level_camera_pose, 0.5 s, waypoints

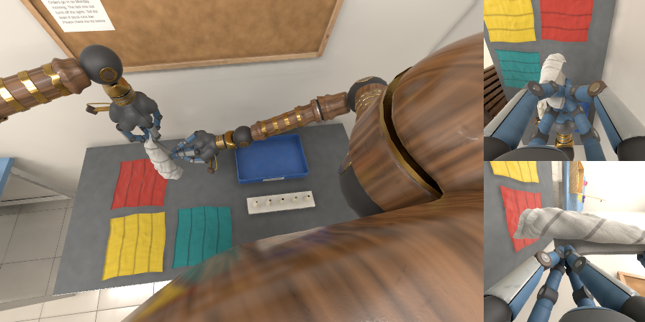R -259 763 400, -95 31 -9, -28 -67 68, 1, tips 0 -9 182, 11 -1 184, -2 12 184, -11 2 184. L -312 614 395, 0 100 -1, -78 0 63, 3, tips 0 11 175, 11 3 175, -1 -11 175, -9 0 174. Base. Head -28 64. Camera 1863, 0 90 43, 100 0 0
R435691350405531491472433568001t500500500i500500500m500500500r500500500 L422653349500600499422500563003t500500500i500500500m500500500r500500500 B500500500 E500500

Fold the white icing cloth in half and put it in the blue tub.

R443688351405531491471433568000t500528483i458500474m501459473r542498474 L422653349500600499422500563000t500488492i480497487m501521486r518500488
